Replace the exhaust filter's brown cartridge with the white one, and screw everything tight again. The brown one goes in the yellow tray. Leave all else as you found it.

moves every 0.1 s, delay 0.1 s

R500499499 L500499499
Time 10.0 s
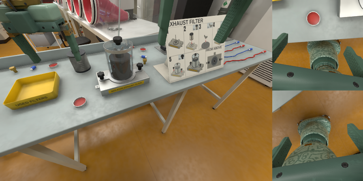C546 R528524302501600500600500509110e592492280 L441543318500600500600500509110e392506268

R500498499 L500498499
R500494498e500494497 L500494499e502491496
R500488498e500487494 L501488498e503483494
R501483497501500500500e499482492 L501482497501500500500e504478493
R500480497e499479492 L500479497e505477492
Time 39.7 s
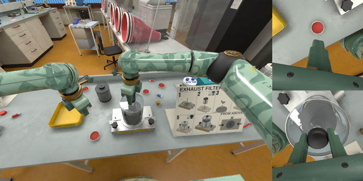C546 R495606329500600500533500594037e565545312 L443605309500600500577500436000e380543274

R501489499
R500476499
R500463499
R500454499
R499446499
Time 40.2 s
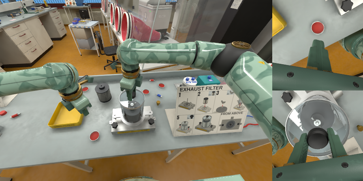C546 R495592329501600500533500594037e565535311 L443605309500600500577500436000e380543274

R500440499
R504439497
R511442495 L503499500
R529460488e530479490 L517499507
R547481482e549492489 L533500516
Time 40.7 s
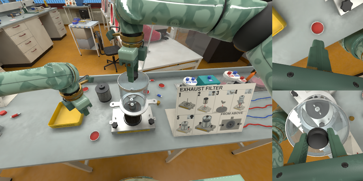C546 R501564326500600500533500594037e571517307 L446605311500600500577500436000e383543277

R557493480 L547500522
R558497478 L553500525
R557498477 L553500526501500500500
R556498476 L553500526
R556498477 L553500525
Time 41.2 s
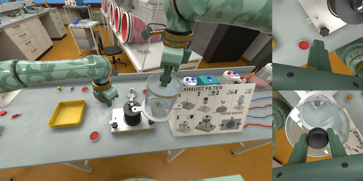C546 R532563314500600500533500594037e601517295 L473606324500600499577500436000e408543294

R555498478 L552501525
R549498480 L546500522
R538499484 L536500517
R521498490 L520500510
R506498496
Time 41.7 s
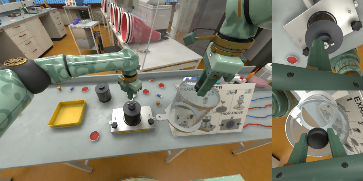C546 R554563305500600500533500594037e619522279 L494606334499600499577500436000e431544300

hold
hold
hold
hold
L500499499
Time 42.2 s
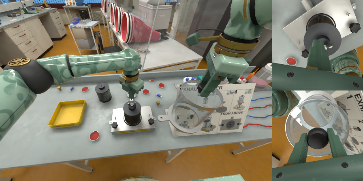C546 R554563305500600500533500594037e620522279 L495606335500600500577500436000e431544300

R500497499
hold
L500499500
hold
hold
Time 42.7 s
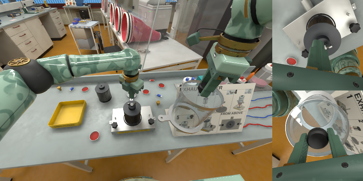C546 R554563305500600500534500594037e620522279 L495606335500600500577500436000e431544300

L499510499
L497520497
L489515491
L482504484
L487499477500501500500
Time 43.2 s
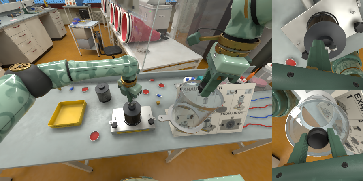C546 R554563305500600500533500594037e620522279 L490612331500600500577500436000e425547299

L498499473
L510500471
L519499480499501500500
R500498498 L526499495
L526500510499501500500
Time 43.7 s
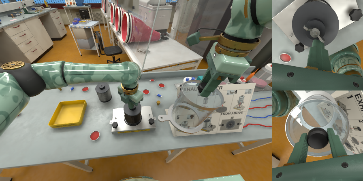C546 R554563305500600500534500594037e620522279 L497612323500600501576500435000e429546300

L516500521
L503499526500501499500
L488499523
L477499515501501500500
L473499503e475503497
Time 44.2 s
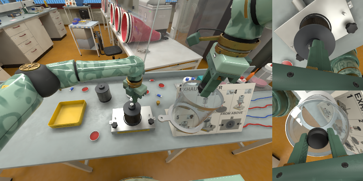C546 R554563305500600500533500594037e620522279 L496612333500600499575499434000e432548300

L475499490501501500500
L484500478
L496499472
L510499475
L522499483499501500500
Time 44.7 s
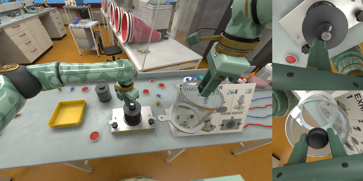C546 R554563305500600500534500594037e620522279 L491611324500600501575500433000e423547299

L527500496
L525499509500501500500
L515499519
L504499526500501500500
L490499524
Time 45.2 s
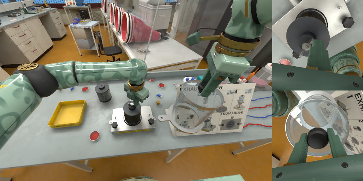C546 R554563305500600500534500594037e620522279 L500611330500600500573500432000e434548301

L479499516
L473500503501501500500
L473500490
L483500479
L495499473
